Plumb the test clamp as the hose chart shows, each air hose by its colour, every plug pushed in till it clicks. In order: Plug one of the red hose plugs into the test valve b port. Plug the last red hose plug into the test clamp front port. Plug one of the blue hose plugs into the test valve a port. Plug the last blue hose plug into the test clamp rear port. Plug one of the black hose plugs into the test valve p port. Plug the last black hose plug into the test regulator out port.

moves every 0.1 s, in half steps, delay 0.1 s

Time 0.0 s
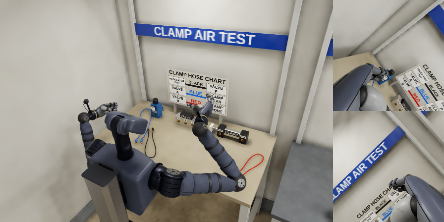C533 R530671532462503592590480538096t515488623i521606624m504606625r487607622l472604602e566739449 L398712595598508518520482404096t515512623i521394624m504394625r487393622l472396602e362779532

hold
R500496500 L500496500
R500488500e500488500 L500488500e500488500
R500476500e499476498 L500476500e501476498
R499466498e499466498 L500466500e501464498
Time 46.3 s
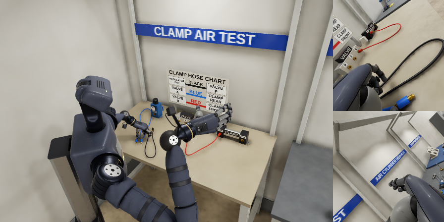C533 R534626443537503593591480465096t515488623i521606624m504606625r487607622l472604602e502693358 L438782597511599496401512509038t515489614i515417615m506457574r490459566l479461560e359726546

L498518499500500500500
L488510495
L478504490
L474500485
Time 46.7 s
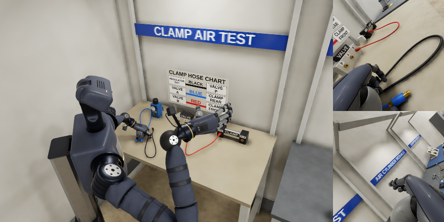C533 R534626443537503593591480465096t515488623i521606624m504606625r487607622l472604602e502693358 L438786597512599495401512510038t515489614i515417615m506457574r490459566l479461560e359727545

L474498485
L479494486
L484488488
L494476494
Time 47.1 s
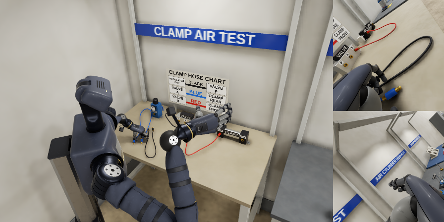C533 R534626443537503593591480465096t515488623i521606624m504606625r487607622l472604602e502693358 L432785593512599495401512510038t515489614i515417615m506457574r490459566l479461560e355726541

L502468499
L506476500
hold
L500500500
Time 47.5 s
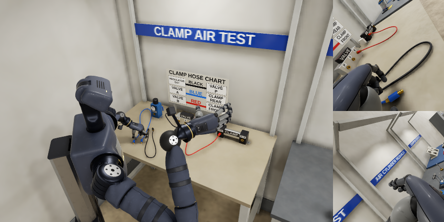C533 R534626443537503593591480465096t515488623i521606624m504606625r487607622l472604602e502693358 L432780593512599495401512510038t515489614i515417615m506457574r490459566l479461560e353724541

hold
L499500502498500501500t500497496i500504494
L495500510489502503500t502488493i502512493
L492500521477502507500i502512494
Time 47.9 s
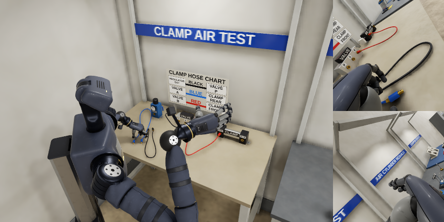C533 R534626443537503593591480465096t515488623i521606624m504606625r487607622l472604602e502693358 L432780593511599493401512510034t515488612i515420611m506457574r490459566l479461560e353724541

L488498531470502511500t501491496i501510498
L487498533466502512500t500497498
L488498529470502511500i500503500
L492498521478502509500
